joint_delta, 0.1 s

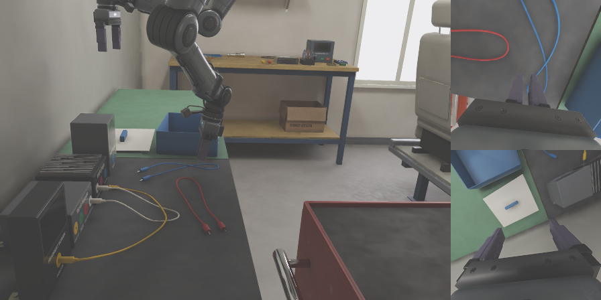R joints 28 -11 -29 84 11 -114 21, 515 3 375, 0 0 -100, 0 100 0, 94. L joints 24 32 -109 97 -7 -68 -47, 150 122 60, 21 8 -97, 36 -93 0, 16. Torso joints 785. Base. Camera -149 1301 511, 17 -93 -33, -98 -20 4

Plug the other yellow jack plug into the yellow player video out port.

L564536437521538518476507 B500500500
